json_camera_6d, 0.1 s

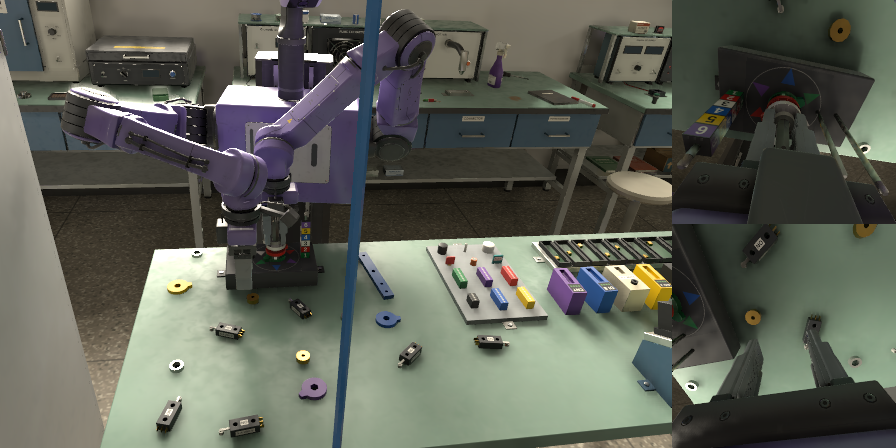R -175 95 980, -6 86 51, 13 51 -85, 52. L -134 29 1129, -5 86 50, -99 3 -16, 22. Base. Camera 698, 5 -86 -51
{"right": {"position": [-0.175, 0.095, 0.980], "rotation": [0.990, -0.019, 0.140, 0.130, 0.509, -0.851], "gripper": 0.052}, "left": {"position": [-0.134, 0.029, 1.129], "rotation": [0.154, 0.506, -0.849, -0.987, 0.034, -0.158], "gripper": 0.022}, "base": [0.000, 0.000, 0.000]}

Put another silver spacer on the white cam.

{"right": {"position": [-0.175, 0.095, 0.980], "rotation": [0.990, -0.020, 0.140, 0.131, 0.507, -0.852], "gripper": 0.055}, "left": {"position": [-0.134, 0.029, 1.129], "rotation": [0.153, 0.505, -0.850, -0.987, 0.033, -0.158], "gripper": 0.035}, "base": [0.000, 0.000, 0.000]}
